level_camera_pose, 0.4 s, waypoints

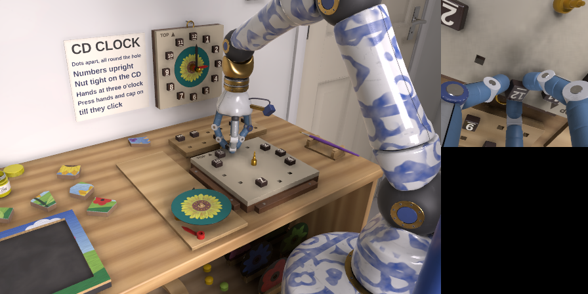R 41 444 869, -3 100 -2, -85 -3 -53, 18, tips 0 -15 146, 16 9 146, -16 9 146. Base. Camera 489, 1 46 89, 100 -3 0
R510611467497600498415497447018t500500500i500500500m500500500 B500500500

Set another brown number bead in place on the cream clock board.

R510611467497600498416497446003t500502499i496498498m506497497
